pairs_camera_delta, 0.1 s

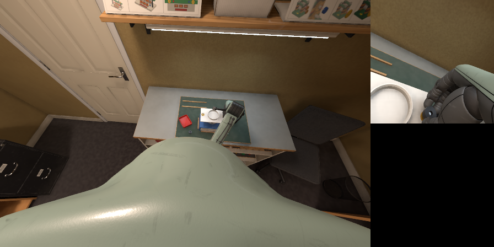R 279 -64 871, 0 47 88, 41 -81 43, 17, tips 19 38 149, 31 73 150, 8 75 149, -14 51 68. Camera 915, 0 -48 -88

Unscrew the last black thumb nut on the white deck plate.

position x=+0 y=+0 z=-1 rotation rx=+0.0 ry=-8.3 rz=-15.4 grip=-15 thumb thumb_x=+4 thumb_y=+26 thumb_z=-9 index index_x=-2 index_y=-12 index_z=-4 middle middle_x=-1 middle_y=-12 middle_z=-5 ring ring_x=+0 ring_y=-1 ring_z=+0
